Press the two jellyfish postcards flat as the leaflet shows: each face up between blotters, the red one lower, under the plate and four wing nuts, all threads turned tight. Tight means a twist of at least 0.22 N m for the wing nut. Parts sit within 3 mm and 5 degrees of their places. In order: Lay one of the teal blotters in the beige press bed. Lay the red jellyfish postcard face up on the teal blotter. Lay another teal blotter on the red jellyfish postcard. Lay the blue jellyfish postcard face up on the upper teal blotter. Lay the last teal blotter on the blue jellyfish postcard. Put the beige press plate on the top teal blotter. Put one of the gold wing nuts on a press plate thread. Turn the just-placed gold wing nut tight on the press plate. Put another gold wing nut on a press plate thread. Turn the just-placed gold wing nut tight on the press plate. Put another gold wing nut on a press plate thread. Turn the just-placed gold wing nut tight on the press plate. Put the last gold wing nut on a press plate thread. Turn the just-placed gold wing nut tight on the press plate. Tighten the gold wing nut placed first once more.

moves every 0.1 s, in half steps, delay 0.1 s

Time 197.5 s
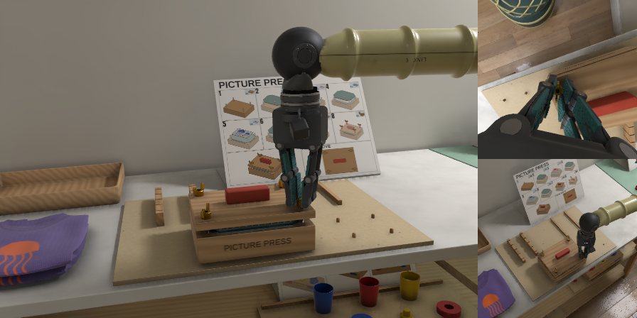C515 R522564436500600500410500543014e643510436

R498500500500584500497
R498500500500600500500e500502500
R498500498502602500500
R498500498502604500500e500504500
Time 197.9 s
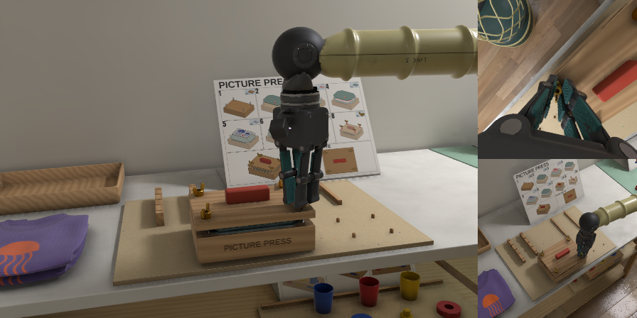C515 R522564436500600499445500584014e643510436

R498500498500604500500
R498500498500602500500e500502500
R498500498500602500500
R498500498500604500500e502508500
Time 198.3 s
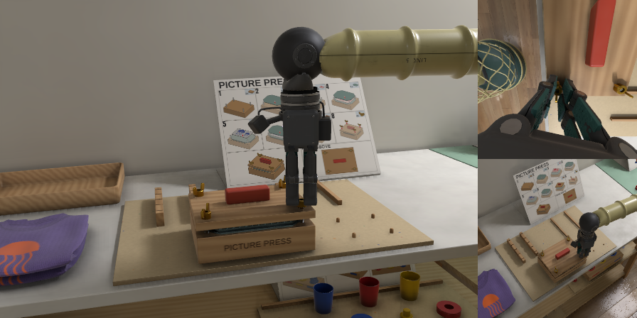C515 R522564436500600500520500598014e643510436

R498500498500602500500
R498500498500602500500
R498500498502602500500e500506500
R498500498502602498500
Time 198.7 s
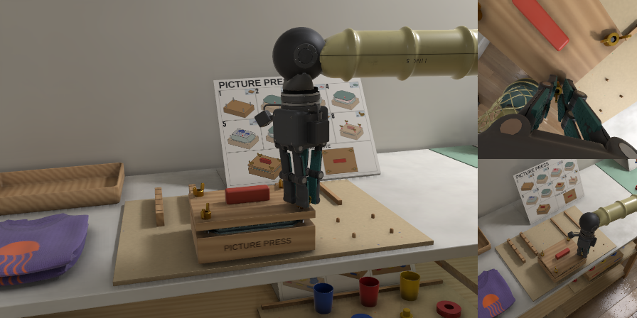C515 R522564436500600500584500555014e643510436

R498500498500602500500
R498500498500602500500e500504500
R498500498500598500500
R498500498500564500500
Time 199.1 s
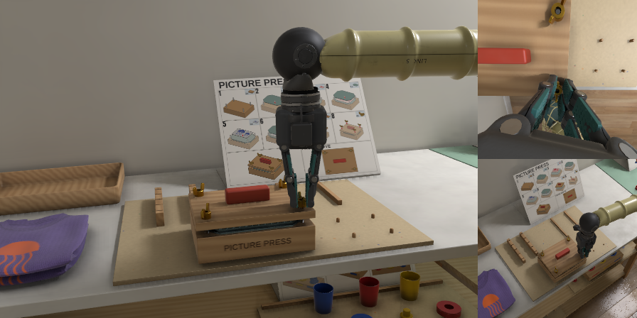C515 R522564436500600500598500481014e643511436

R498500498500524500500
hold
hold
R498500498500496500532
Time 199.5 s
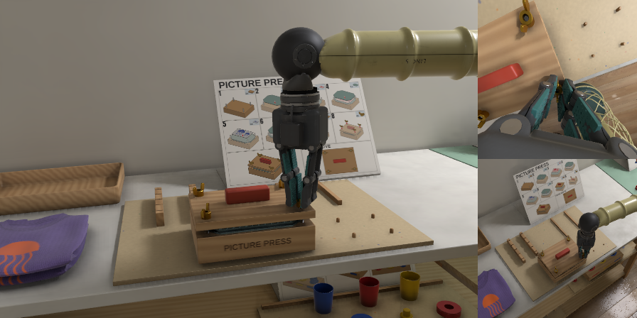C515 R522564436500600500589500454013e643511436

R498500498500486500500
R498500498500452502500e502504500
R500500500500418502500
R500500500500404500500e500502500
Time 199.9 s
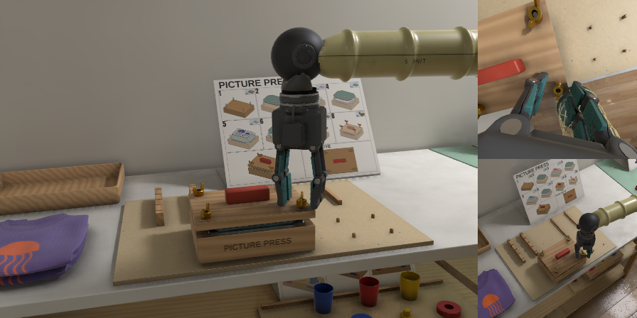C515 R522564436500600500595500470046e643511436

R500498500498402500500
R500500500498402500500e502504500
R500500500500402500500
R500500500500402502500
